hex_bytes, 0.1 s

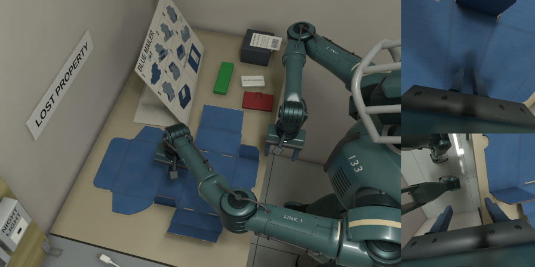R 253 1093 730, 0 100 1, -97 0 23, 74. L -92 1134 691, -12 99 4, -97 -13 22, 20. Base. Camera 1150, 0 80 60, 100 0 0

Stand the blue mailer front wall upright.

80080080080080080052A800800800800800800D20800800800
